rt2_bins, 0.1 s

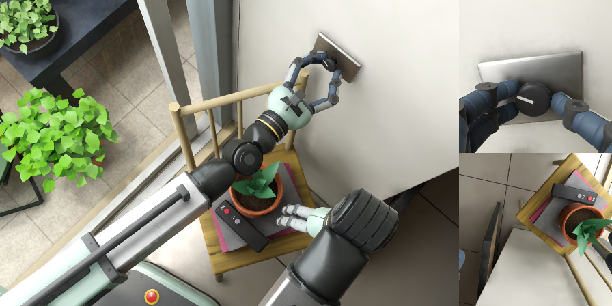R 529 -246 913, 0 0 -100, 0 100 0, 126, tips 0 -75 146, 12 74 147, -12 74 147. L 821 -118 928, 97 -25 0, -25 -95 -18, 28, tips 0 23 146, 12 -23 147, -12 -23 147. Camera 404 -133 1657, 23 13 -96, 48 -88 0

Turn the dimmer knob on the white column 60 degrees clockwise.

0 128 128 128 128 128 128 0 128 128 128 128 128 128 128 128 128 128 128 128 132 127 128 233 128 120 125 128 133 126 128 133 126
